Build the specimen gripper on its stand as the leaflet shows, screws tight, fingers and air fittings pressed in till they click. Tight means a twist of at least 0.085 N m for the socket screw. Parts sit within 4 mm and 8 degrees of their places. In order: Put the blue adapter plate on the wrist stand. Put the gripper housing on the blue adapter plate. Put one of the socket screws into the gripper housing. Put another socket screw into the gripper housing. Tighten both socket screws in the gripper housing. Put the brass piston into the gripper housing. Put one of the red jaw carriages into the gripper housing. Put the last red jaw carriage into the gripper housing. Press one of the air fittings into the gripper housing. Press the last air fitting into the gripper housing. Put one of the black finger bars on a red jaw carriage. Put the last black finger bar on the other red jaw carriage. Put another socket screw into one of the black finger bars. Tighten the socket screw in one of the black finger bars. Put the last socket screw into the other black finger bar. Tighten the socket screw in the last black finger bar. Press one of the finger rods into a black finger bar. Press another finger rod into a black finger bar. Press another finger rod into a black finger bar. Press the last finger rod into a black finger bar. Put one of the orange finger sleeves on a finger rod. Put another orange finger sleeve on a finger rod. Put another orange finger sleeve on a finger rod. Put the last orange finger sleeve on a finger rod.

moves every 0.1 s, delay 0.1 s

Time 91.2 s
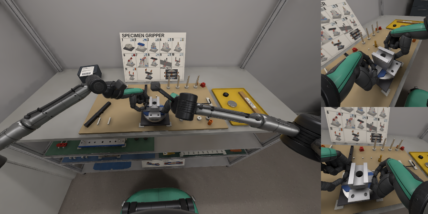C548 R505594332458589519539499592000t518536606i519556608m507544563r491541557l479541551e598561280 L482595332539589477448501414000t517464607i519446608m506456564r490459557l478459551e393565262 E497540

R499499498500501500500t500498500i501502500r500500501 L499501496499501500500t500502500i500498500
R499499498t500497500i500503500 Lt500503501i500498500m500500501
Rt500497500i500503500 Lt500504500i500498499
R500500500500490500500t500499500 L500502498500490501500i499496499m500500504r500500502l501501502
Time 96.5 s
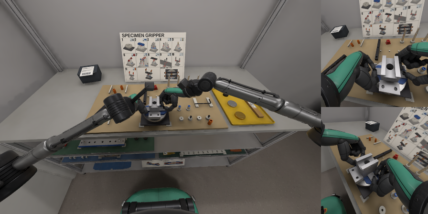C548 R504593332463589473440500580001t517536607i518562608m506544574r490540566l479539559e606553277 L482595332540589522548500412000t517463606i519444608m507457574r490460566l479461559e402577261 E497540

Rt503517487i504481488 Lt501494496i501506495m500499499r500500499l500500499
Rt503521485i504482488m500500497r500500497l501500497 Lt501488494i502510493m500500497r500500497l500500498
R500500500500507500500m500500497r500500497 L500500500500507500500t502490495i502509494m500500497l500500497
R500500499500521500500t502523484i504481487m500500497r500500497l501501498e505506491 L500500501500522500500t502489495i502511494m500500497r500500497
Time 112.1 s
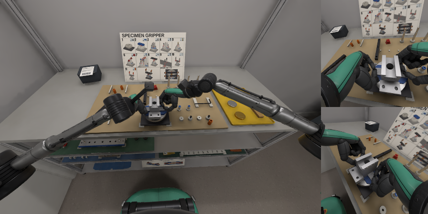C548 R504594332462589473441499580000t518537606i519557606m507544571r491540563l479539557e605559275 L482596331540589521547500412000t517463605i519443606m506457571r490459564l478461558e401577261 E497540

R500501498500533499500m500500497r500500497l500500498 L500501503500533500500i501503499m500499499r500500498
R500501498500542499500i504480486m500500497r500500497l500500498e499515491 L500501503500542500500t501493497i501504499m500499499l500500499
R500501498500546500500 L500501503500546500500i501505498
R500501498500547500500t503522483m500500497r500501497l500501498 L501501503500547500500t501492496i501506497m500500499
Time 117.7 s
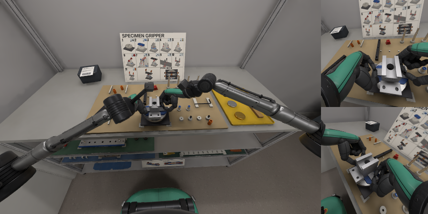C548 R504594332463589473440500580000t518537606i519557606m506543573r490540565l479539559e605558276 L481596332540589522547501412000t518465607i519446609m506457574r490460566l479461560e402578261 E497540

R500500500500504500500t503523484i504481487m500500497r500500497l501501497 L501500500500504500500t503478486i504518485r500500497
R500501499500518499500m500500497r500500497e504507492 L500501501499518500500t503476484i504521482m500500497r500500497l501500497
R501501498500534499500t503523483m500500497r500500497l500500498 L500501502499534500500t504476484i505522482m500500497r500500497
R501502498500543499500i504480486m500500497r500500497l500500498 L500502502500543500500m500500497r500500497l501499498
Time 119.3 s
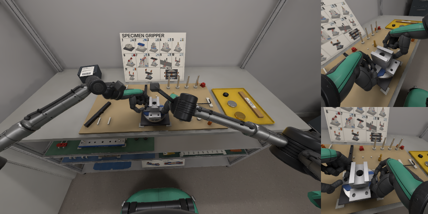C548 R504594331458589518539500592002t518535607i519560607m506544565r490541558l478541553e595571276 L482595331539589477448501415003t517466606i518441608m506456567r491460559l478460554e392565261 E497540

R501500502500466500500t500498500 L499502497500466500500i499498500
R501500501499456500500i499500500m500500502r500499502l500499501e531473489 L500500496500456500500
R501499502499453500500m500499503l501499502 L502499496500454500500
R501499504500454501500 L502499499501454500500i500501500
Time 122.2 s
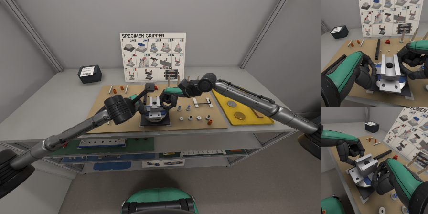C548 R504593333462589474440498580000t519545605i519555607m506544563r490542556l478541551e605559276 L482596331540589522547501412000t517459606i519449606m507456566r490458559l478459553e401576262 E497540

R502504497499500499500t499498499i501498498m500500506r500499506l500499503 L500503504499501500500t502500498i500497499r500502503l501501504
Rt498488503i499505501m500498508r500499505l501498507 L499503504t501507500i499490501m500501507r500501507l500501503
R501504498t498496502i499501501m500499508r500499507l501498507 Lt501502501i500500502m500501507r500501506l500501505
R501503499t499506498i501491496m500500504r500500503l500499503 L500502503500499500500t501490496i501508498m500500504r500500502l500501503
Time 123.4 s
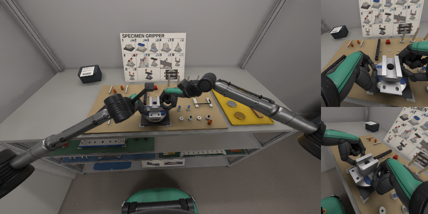C548 R504594332463589474441499580000t520546604i519555607m507543567r490541559l479540554e605559276 L482596332540589521547500412000t517464607i519445608m507456569r490459561l479460555e401576262 E497540

R502505497500535499500l500501498e504514487 L501503504499535500500t502485492i502512492m500500499l500499499
R502505497500543499500m500501498r499501498 L501503504500543501500
R501505496500546500500r499501499l500501499 L501503503500546501500t503484492i501513492r500500499
R501504496500547500500m500501499 L501504503500547500500
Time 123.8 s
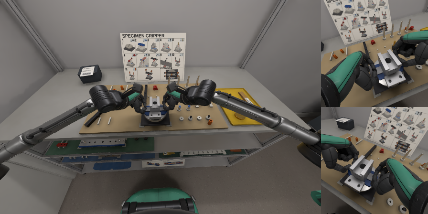C548 R504594333456589495488499599000t520546604i519555607m507544564r490542557l478541551e606563272 L482596332544590498496500400000t517464606i519445608m507456568r490459560l478459554e393569259 E497540

R501504496500545500500r500502499 L501503503500544499500t502483491i503515491m500500499
R500504497500529500500 L501503502500527499500
R499503498500511500500 L500503501500510499500t502486493i503512493
R499503498t500512490i503485490m500500502r500499502l500499501 L500503499t501495498i501504498
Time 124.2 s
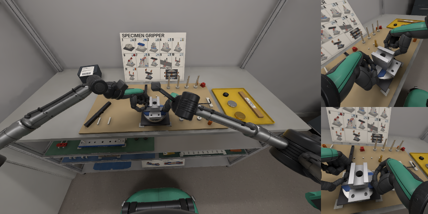C548 R505594332458589519538499592000t520546604i519555607m507545563r490543556l478542551e595573275 L482595332539589477449500414000t517464607i519445608m507456567r490459560l478459554e393564263 E497540

R499503497t499499498i501496497m500499507r500499504l500499503 L499503499500501500500t500501500i500499500m500500501
R499503497499500500500t497488502i499505501r500496507l501497506 L499503498t500502500
R499503497499501500500t497488503i499506502m500500506r500498507l501498507 Lt500503500i500498500
Rt496487504i499505502m500500502r500499505 Lt500503500i500497500
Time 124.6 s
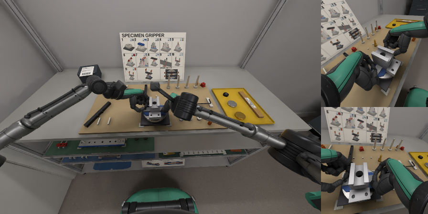C548 R505594332458589519539499592000t520543602i519557607m507544569r490540562l478539556e594573275 L482596332539589476448500415000t517465607i519444608m507456568r490459560l478459554e392564262 E497540

R499502498500497500500t497488505m499500502r500501503 L500501498500498501500t500503500i499496500
R500503500500481500500t498490504m499500502r500500502e519488493 L500501499500482501500t500501500
R501501503500464500500t500498501 L500501498500465500500e496510484
R501500502499456500500t501502499m500500502 L500501496500456500500
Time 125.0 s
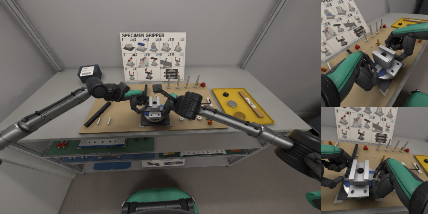C548 R504595331456589510521499598007t517529608i518560607m506544572r490540566l479539559e598571274 L482596332541590483464499407004t517467606i518440608m507456568r490459560l478459554e391564261 E497540

R501500502499453501500 L501500497500453500500
R500500503499454502500t500502499 L501500499500454499500
R500500504500457502500i500501501m500500501 L501500499501456499500t500499500m499500506r500501505l501502505
R499500504500470502500t500505500 L500499500501469500500t500495500i501505500m499500507r500501506
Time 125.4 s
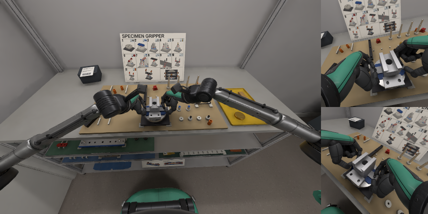C548 R504595331460589480456500590005t518532607i518561607m506543574r490540566l479539559e606562272 L482597332544589512529499404004t517467606i518440608m507456568r490459560l478459554e395573258 E497540

R499499504500487501500t501507497i501495498m500500499r500500499 L500499501500486500500l500501504
Rt501517490i502486492m500500497r500500497l500501498 L500500502i501505500
R499500502t502525483i504480486m500500497l501500497 L499501502500500501500t500502500i500505500
Rt502526482i505480486m500500497r500500497l501501497 Lt501501499i500502499
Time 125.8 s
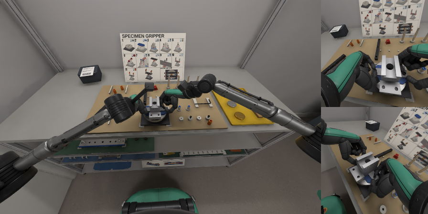C548 R504595332464589473440500580005t519531608i518559607m506543572r490540564l479539558e605561275 L482596332540589521548499412000t517464607i519444608m506457574r490460566l479461559e402578261 E497540

Rt501527482m500500497r500500497l501501497 Lt501497497i500503497m500500499r500500499l500500499
Ri504480487m500500497r500500497 Lt501494498i501504498m500500498
Rm500500497r500500497l500500498 Lm500500497r500500498l501499498
R500500500t500526481m500500497r500500497l500500498 L500500500
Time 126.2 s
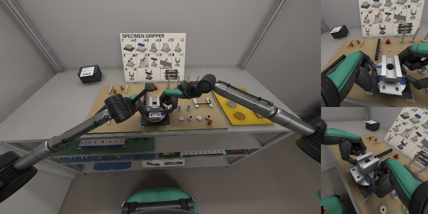C548 R504595332463589473440500580003t521532608i519558607m506544568r490540561l479540555e605561275 L482596332540589522548500412000t517465606i519446608m506457573r490460565l478461559e402578261 E497540

Ri504480486m500500497l500500498
Rm500500497r500501498l500501498 Lt500497498i500502498
Rr500501498 L501500499t500499499i500501499
Rm500501498l500501499 L501500498t500501500i500499500m500500501
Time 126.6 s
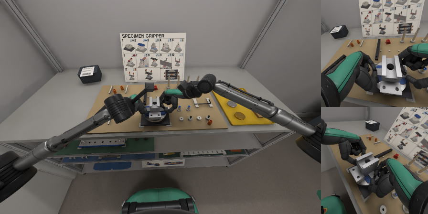C548 R504595332463589473440500580003t521533608i519558607m506544564r490541558l479541552e605561275 L482596332540589521548500412000t517465606i519446608m506457571r490460564l479460557e402578261 E497540

Rr499501499l500501499 L501500498t500502500i500499500
Rm500501499 L501500499500501500500t500497501m500500503r500500502l500501502
R499500501r500501499 L500500500t500495500
R499499502r500502499 L499500501500499500500
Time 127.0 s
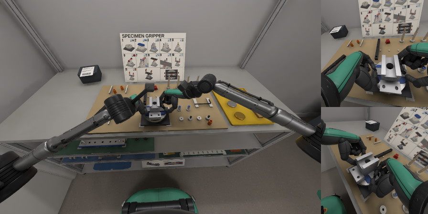C548 R504595332463589473440500580004t521533608i519558607m506545563r490542557l478542551e605561275 L482596332540589521547500412000t517464607i519444608m506457573r490460565l479461558e402578261 E497540

L499500501500499500500t501498498i501504498
Lm500500499r500500499l500500499
R499499502 Lt501497498i501505498m500500498
L500500501i500505498m500500497r500499498l500499498
Ri504480485 L500500501500501500500t500495498
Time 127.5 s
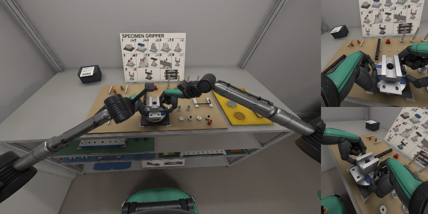C548 R504595332464589473440500580004t521533609i519558607m506545563r490543556l478542551e604561275 L482596332540589521548500412000t518464606i520445608m506457573r491460565l479461558e402578261 E497540

R500499502501504500500 L500500501500504500500t501494497i501506497m500500498r499499498
R500500501501518500500 L500501502500518500500t501493497l500500499
R501500500501534500500 L500501502500534500500i501507496m500500499
R501500500501543500500t500526480 L500502502499543500500t502492496m500500499r500500499
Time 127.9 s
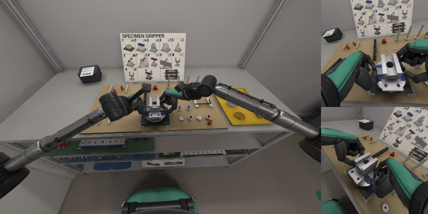C548 R504595332460589480455500589004t519533608i519558608m506545563r490543556l478542551e606561274 L482596332543589514530500405000t517463606i520445608m506457570r490459563l478460557e399576260 E497540

R501500500501546500500t502526481i504479484 L501502502499546500500i501509495l501500499
R500500500501547500500 L501502503500547500500
R500500500501546500500 L502501502501544499500t501491495i502510494m500500499r500500499
R500500501501531500500t506524483e473516512 L502501501501529499500
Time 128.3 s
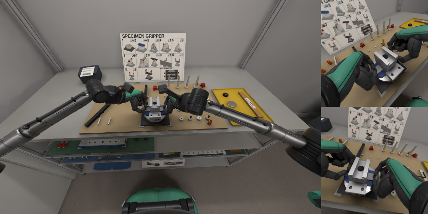C548 R504595332456589509520499598002t514534607i519558608m506545563r490543556l478542551e602568273 L482596332541589483464499407000t518463606i519444608m506457570r490459562l479460556e392567259 E497540

R499500502501513500500t505520487i503482487 L501501500500512499500t501492496i502509495l500500499
R499500501t502508497i501493496 L500501498500503500500t501497499i501504499l500500499
R499500500t501499501i500501500 Lt500501500i500499500m500500501l500500501
R498500500500500500500t500498501i499502500 L500501497t500502500r500500501l500500501
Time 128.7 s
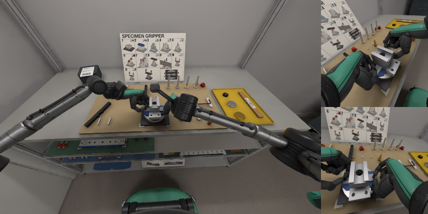C548 R504595332459589519539499592001t514535606i519558608m506545563r490543556l478542551e595572276 L482596332539589477448500415000t517463606i519444609m506457569r490459561l479460555e393566262 E497540

Rt501497501i500503500 Lt500503500i499498500
R499500500500501500500 Lt500503500i499498500
R500499500500499500500t500498500 L500501499499499500500t500503500i499498500
R500500501500483500500t501500500m500499504r500499502l500499501 L500501499499484500500t500501500i500498500
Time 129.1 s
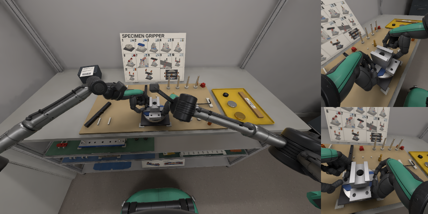C548 R504595332459589519539499592006t514532607i519561608m506545563r490543556l478542551e595572276 L482596331539589476448500415002t517466606i518441608m506457570r490459562l478460556e393566262 E497540

R501500502500465500500t502501499i499500500m500498507r500498506l501498505 L499501498500466501500
R502500502499456500500m500498507r500499504l500499504 L500500496500456501500
R502500502499453501500m500500505l500499502 L501500496500453500500
R501500503499454501500t501501500m500500502r500500502l500500502 L501499498501454499500
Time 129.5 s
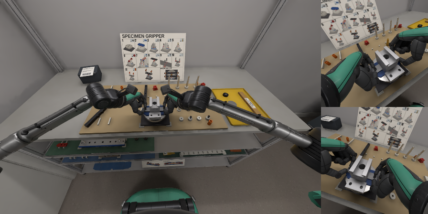C548 R504595332456590495489500599004t516532606i518560607m506542570r490542560l478540555e604566273 L482597331544590496495499400004t517466606i518439608m506457570r490459562l478460556e391567258 E497540

R500499504500456502500m500501504r500499505l501499505 L501499499501455499500m500500503r500500503l501501502
R499499504500468502500t501506497i501495498m500501503l501499504 L501499500501467500500t500496501m500500504r500501504l501501504
R499499504t502516492i503487493m500501500r500499501l501500500 L500499502500485501500m500500504
R499499503501497501500t502525484i504480487m500500497r500500497l501500497 Lt500496500
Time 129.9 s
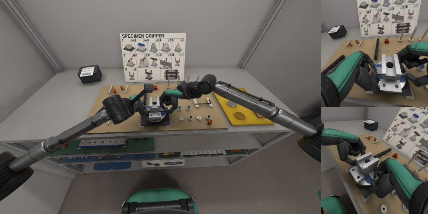C548 R504595331463589473440500580005t519531608i519559607m506543573r490541565l479539559e605560275 L482596331540589521547500412002t517464606i518439608m506457573r490460565l479461559e401577260 E497540

Rt502527482i504480486 L499499502500500500500t500500499
Rt501528481i503480485m500500497r500500497l500500498 L499500501t501499498i501505498m500500499r500500499l500500499
R500499502500500500500i504480486m500500497r500500497l500500498 Lm500500498r500499498l500499498
Rm500500497l500500498 Lt501498498m500500498e498497502
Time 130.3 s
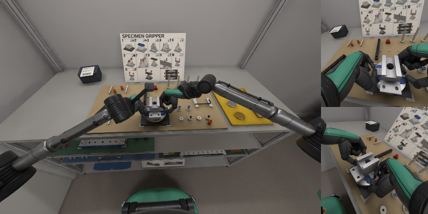C548 R504595332463589473440499580003t520532608i519558607m506544570r490540561l479539556e605561275 L482596332540589521548500412000t517464606i519442607m506457574r490460565l479461559e402577261 E497540

R500499502500501500500m500500497r500501497l501501498e501496502 L500500501500501500500t500496499i500503499m500500498r500499498l500500498
Ri505479485m500500497r500501497l501501498 Lt500496498i500503499m500500498
Rm500500497l500501498 Lt500495498i500503499l500500499
R500500501500500500500t501527480m500500497 Lt501494497i501504498m500500499r500500499
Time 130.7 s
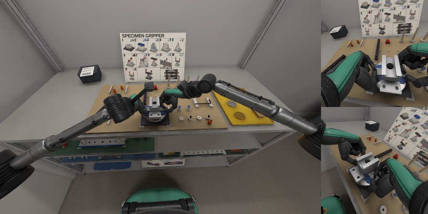C548 R504594332463589473440499580003t520533609i518558608m506544566r490541558l479540553e605559275 L482596332540589521547500412000t517464606i519444607m506457571r490459563l478461557e401576262 E497540

Rm500501498r499501499l500501499 Lt501493497i501505498m500500499l501499499
Rr499501499l500501499 Lt501492496i501506497r500500499
Rm500501499 Lt501491496m500500499r500500499
Rr500501499 Lt501490495i501507496r500500499l500500499
Rt500527479 Lm500500499r500500499
Lt502489494i502508495
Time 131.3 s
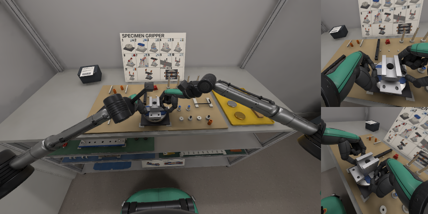C548 R504594332463589473440499580004t520533609i518558608m506545563r490542556l478542551e605559275 L482596332540589521547500412000t517463606i519445607m506457569r490459562l479460556e401576262 E497540

Rt500523484i504483488 Lt501491495i501507496
Rt500509495i502493496 L501501500t500497499i500503499
R501500501t500499500i500500501 L501501499t500501500i499500500
Rt500498500i500501500 Lt500502500i500499500m500500501
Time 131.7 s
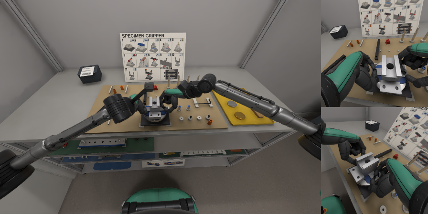C548 R504594332463589473440499580004t521533609i519558608m506545562r490543556l478542551e605559275 L482596332540589521547500412000t517463606i519445607m506457569r490459561l479460555e401576261 E497540

Rt497505497i500499500m500499511r500498510l501497508 Lt500497499i500502499m500500505r500501505l500501504
R500500501t497513492i501492495m500499510r500498508l501498507 L501500500t501493497i501505498m500500503r500500503l500501503
R499500502t499522486i503484490m500500505r500499504l500499503 L500500501500499500500t501495498i501503499r500500501l500500501
Rt501529480i505478484m500500497r500500497l500501498 Li501504498m500499499
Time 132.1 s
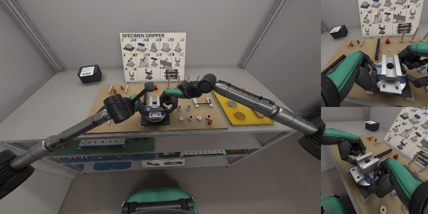C548 R504595332463589473440499580004t520532609i518558608m506544572r490541564l479539558e605559275 L482596332540589521547500412000t517463606i519444607m507457572r490460565l478461558e401577262 E497540

Rm500500497 Li501505498m500500498r500500498
Rm500500497r500500497l501501498 Lt501495498l501500499
Rt501529479m500500497r500501497l501501498 Lt501494497i501506497
Rm500500497l500501498
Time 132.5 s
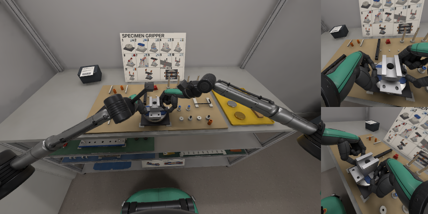C548 R504594332463589473440500580003t520532609i519557608m507544568r490541560l479540555e605560276 L482596332540589521548500412000t517463606i519444608m507457570r490459563l479461557e401577262 E497540

R500500502500502500500m500500497r500501497l500500498 L500500502500503500500t501493496i501507496m500500499l500500499
R500501501500516500500m500501497l500500498e503506493 L500501503500517501500
R501501500500533499500r500501498l500501498e504513488 L501502503500533501500t501491496i501508496r500499499
R501501499501543499500 L501502503499542501500
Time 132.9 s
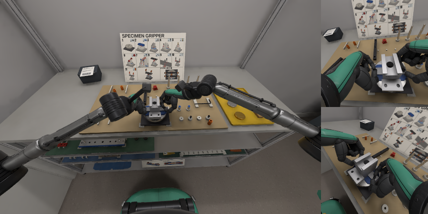C548 R504594332460589479454500589004t519532609i518557608m507544563r490542557l479541552e605560275 L482596332542589514532500405000t517463606i519444607m507457570r490459562l479461556e399575261 E497540

R501502499501546500500i505478482r499501499 L501502503499546500500t502490495i502509495m500499499l500499499
R500502500501547500500 L501502503500547500500
R499501500501547500500 L502502503500545499500t502489494i502511494r500500499
R499501500501533500500t507527481 L502501501501531499500
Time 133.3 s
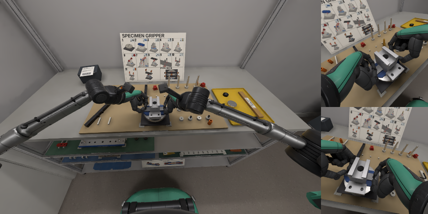C548 R505594332456589509519500598003t515533608i519558609m507545563r490543556l478542551e602568273 L482596332542590484466499406000t517462606i520444608m507456569r490459561l478460555e391566260 E497540

R499501502501514500500t507523485i504480485 L502501500501513499500t502490495i500510494m500500499
R498501500t502506498i501492496 L502501498500504500500t501496498i499505497
R498501500500501500500t499495503i500502501 L501501497t501500500i500499500m500500501r500500501
R497501500t498494503i500503501 Lt501501500i501499500m500500501
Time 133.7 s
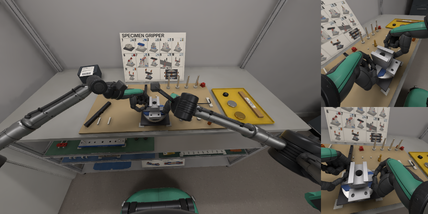C548 R505594332459589519539499592000t516538605i519556608m507545563r489543556l478542551e594573275 L482596332538589477448500415000t516462606i520444608m507456568r490459561l478460555e392564262 E497540

Rt499493503i500504501 Lt501503500i501498500
R499501499t499495501i499504500 Lt500504501i500498500
Ri500502500 L500501499t500502500i500498500
R501501500500486500500t499496501e516489495 L500501498500486500500i500498500
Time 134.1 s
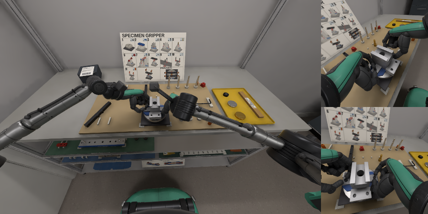C548 R504594332459589519539499592005t515533607i518560609m507545563r489543556l478542551e594574275 L482596331539589476448500415002t517465606i521441607m507456569r490459562l478460555e392565262 E497540

R501501502499467500500 L499501498500467501500
R502501502499456500500 L500500497500457500500
R502501502499453501500t498497502 L501500497500454500500
R501501503500454501500t499500501 L501499498500453499500
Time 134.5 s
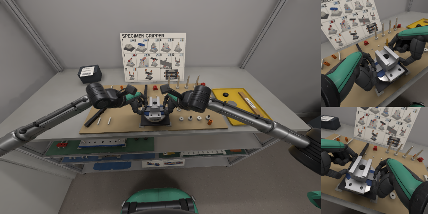C548 R504595332456590496492500600007t514530607i519560608m507545563r489543556l478542551e603567273 L482597331545589496493499400003t517465605i521439608m507456569r490459562l478460555e390566258 E497540

R500500504500456502500t500502500 L501499499501455499500
R499499503500466502500t503506498i499500500m500499511r501498510l501497509 L500498500501466500500t500496501i497499500m500501506r500501504l500501505
R498499503500483502500t504506496i500496498l501497508 L500499501500483501500i497499500
R498499503t503507496m500500507r500499506l501499505 L499500502
